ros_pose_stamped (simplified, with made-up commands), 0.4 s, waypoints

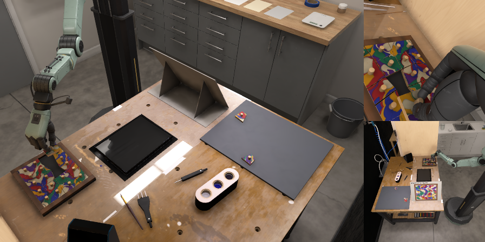R 752 400 103, 0 1 -100, 95 30 0, 1, tips 20 39 149, 22 67 150, 8 52 86, -13 49 77. Base. Camera 1145 1293 1027, -61 -38 -69, -53 85 0
pose: {position: {x: 0.7520, y: 0.3995, z: 0.1031}, orientation: {x: -0.591, y: -0.806, z: -0.001, w: 0.003}}
gripper: {position: 0.0015}
thumb: {thumb_x: 0.0196, thumb_y: 0.0393, thumb_z: 0.1486}
index: {index_x: 0.0217, index_y: 0.0674, index_z: 0.1500}
middle: {middle_x: 0.0079, middle_y: 0.0523, middle_z: 0.0863}
ring: {ring_x: -0.0131, ring_y: 0.0487, ring_z: 0.0766}
base: {forward: 0.0000, left: 0.0000, turn_left: 0.000}

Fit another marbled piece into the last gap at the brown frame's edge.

pose: {position: {x: 0.7712, y: 0.3617, z: 0.0582}, orientation: {x: -0.616, y: -0.788, z: 0.000, w: -0.001}}
gripper: {position: 0.0000}
thumb: {thumb_x: 0.0199, thumb_y: 0.0405, thumb_z: 0.1487}
index: {index_x: 0.0222, index_y: 0.0653, index_z: 0.1501}
middle: {middle_x: 0.0078, middle_y: 0.0523, middle_z: 0.0862}
ring: {ring_x: -0.0131, ring_y: 0.0487, ring_z: 0.0765}
